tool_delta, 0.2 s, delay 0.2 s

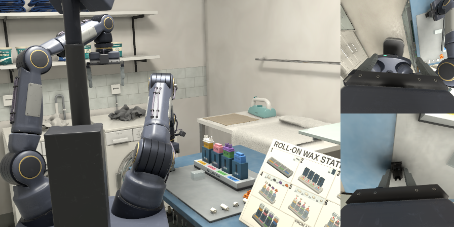R -33 591 1678, 1 100 -1, 64 -1 -77, 37. L -251 165 1451, 0 100 0, 99 0 11, 110. Base. Camera 622, -1 20 98, 100 4 0

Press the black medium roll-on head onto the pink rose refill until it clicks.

R500500499500500501481 L500500500500500500500 B500500500
